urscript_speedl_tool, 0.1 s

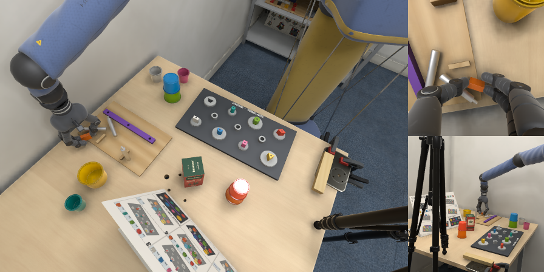R -401 752 408, 1 100 0, -73 0 -68, 26, tips 0 -26 176, 15 20 177, -15 26 178. Base. Camera 783, 6 87 49, 100 -7 0

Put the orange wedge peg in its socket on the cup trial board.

speedl(in_tool([0.002, 0.001, -0.084, -0.02, -0.03, -0.05]), a=5)
rq_move(236)
set_thumb([0.000, 0.000, 0.000])
set_index([0.000, 0.000, 0.000])
set_middle([0.000, 0.000, 0.000])
set_base([0.000, 0.000, 0.00])
